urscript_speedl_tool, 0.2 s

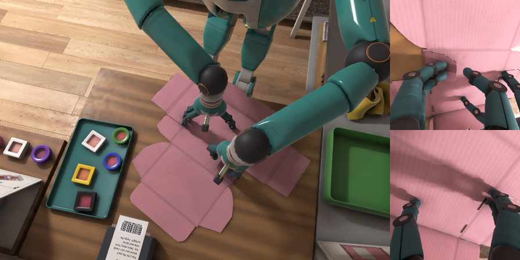R 34 802 365, -1 100 -1, -99 0 16, 126, tips 0 -76 145, 12 74 146, -12 75 146. L 69 774 230, -18 97 15, -76 -23 60, 31, tips 0 24 146, 12 -24 147, -12 -24 147. Base. Camera 817, -1 92 39, 100 1 0

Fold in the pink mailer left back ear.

speedl(in_tool([0.000, 0.000, 0.000, 0.00, 0.00, 0.00]), a=5) # right
rq_move(15) # right
set_thumb([0.000, 0.000, 0.000]) # right
set_index([0.000, -0.006, 0.004]) # right
set_middle([0.000, 0.000, 0.000]) # right
speedl(in_tool([0.001, 0.024, 0.039, 0.00, 0.00, 0.00]), a=5) # left
rq_move(194) # left
set_thumb([0.000, 0.000, 0.000]) # left
set_index([0.000, 0.008, 0.001]) # left
set_middle([0.000, 0.000, 0.000]) # left
set_base([0.000, 0.000, 0.00])
